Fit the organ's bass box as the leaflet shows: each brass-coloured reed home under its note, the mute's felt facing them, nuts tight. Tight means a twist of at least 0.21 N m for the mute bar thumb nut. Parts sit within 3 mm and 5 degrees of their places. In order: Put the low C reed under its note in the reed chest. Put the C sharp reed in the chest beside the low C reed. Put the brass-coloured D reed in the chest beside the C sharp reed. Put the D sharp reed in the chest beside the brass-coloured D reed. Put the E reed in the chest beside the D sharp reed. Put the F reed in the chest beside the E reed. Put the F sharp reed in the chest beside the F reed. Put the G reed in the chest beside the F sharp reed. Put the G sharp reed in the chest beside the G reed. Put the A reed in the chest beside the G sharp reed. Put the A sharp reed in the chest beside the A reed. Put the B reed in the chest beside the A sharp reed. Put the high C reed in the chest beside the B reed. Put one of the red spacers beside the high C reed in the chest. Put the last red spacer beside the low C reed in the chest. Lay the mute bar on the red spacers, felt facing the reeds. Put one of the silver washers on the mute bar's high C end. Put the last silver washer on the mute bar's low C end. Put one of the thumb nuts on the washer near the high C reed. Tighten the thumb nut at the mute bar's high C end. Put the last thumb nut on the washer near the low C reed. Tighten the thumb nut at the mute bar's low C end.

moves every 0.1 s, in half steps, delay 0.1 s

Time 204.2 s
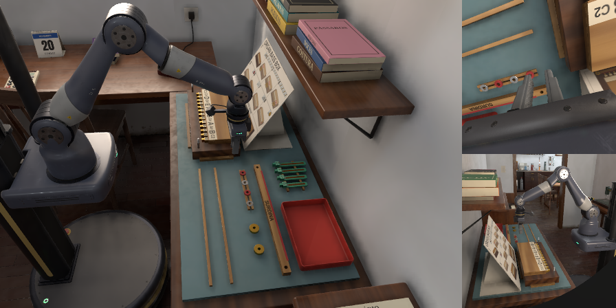C543 R513682444500600500485500599027e443581435

R525552476
R509538492
R499516498
hold
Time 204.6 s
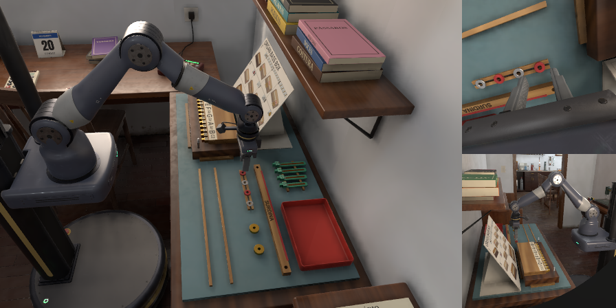C543 R518692439500600500485500599039e448587433

R498498501500500500500
hold
hold
R497516499500500500492
